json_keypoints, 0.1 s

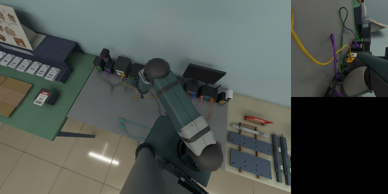R 356 519 37, 63 13 -77, -22 98 -2, 0, tips 21 45 123, 18 52 126, 7 45 63. Base. Head 31 69. Camera -14 204 903, 31 19 -93, 52 -85 0
{"arm": {"points": [280.8, 503.6, 129.7, 358.0, 509.0, 37.5, 353.6, 528.5, 37.2], "thumb": [21.3, 44.9, 122.6], "index": [17.8, 51.7, 125.8], "middle": [6.7, 45.2, 62.6]}, "base": [0.0, 0.0, 0.000], "head": [0.547, 1.200]}

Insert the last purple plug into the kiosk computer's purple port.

{"arm": {"points": [288.9, 507.4, 133.6, 367.1, 513.7, 42.3, 362.9, 533.2, 42.2], "thumb": [17.4, 60.4, 115.6], "index": [20.1, 30.1, 116.0], "middle": [6.7, 45.2, 62.5]}, "base": [0.1, 0.0, 0.000]}
